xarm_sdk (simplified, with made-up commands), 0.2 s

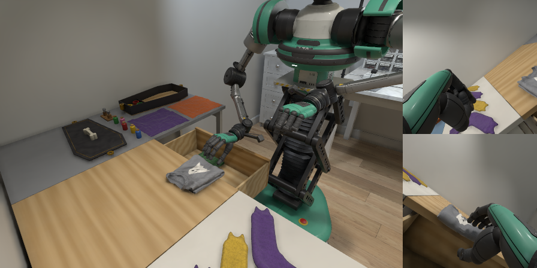R 496 -117 780, 75 0 -67, 67 1 75, 57, tips 15 11 125, 21 83 125, 4 83 125, -12 84 122, -28 86 110. L 469 117 964, 57 -10 -82, -80 14 -58, 0, tips 21 -44 80, 17 -47 124, 6 -44 74, -10 -40 66, -23 -38 60. Base. Camera 1037 405 1330, -58 -64 -50, -72 69 -5
right.set_servo_cartesian([495.8, -116.9, 779.6, 131.8, 0.5, 90.3])
right.set_gripper_position(507)
right.move_thumb(15.1, 10.8, 124.6)
right.move_index(20.9, 82.8, 125.5)
right.move_middle(4.2, 83.2, 125.5)
right.move_ring(-12.4, 83.8, 121.8)
right.move_little(-27.8, 86.2, 109.6)
left.set_servo_cartesian([469.1, 116.9, 964.4, -144.6, 0.1, -100.1])
left.set_gripper_position(0)
left.move_thumb(20.9, -44.2, 80.4)
left.move_index(17.3, -47.0, 124.3)
left.move_middle(6.0, -43.6, 74.1)
left.move_ring(-10.0, -40.1, 66.3)
left.move_little(-22.5, -38.4, 59.9)
base.move(0.0, 0.0, 0.0)

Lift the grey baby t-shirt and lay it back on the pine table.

right.set_servo_cartesian([497.6, -116.9, 778.5, 131.9, 0.5, 90.3])
right.set_gripper_position(509)
right.move_thumb(15.2, 10.6, 124.6)
right.move_index(20.9, 83.0, 125.5)
right.move_middle(4.2, 83.3, 125.5)
right.move_ring(-12.4, 84.0, 121.9)
right.move_little(-27.7, 86.2, 109.6)
left.set_servo_cartesian([468.9, 116.9, 964.6, -144.6, 0.1, -100.1])
left.move_thumb(20.9, -44.4, 80.4)
left.move_index(16.8, -47.7, 124.5)
left.move_middle(6.0, -43.3, 74.8)
left.move_ring(-10.0, -39.7, 67.1)
left.move_little(-22.4, -38.5, 60.1)
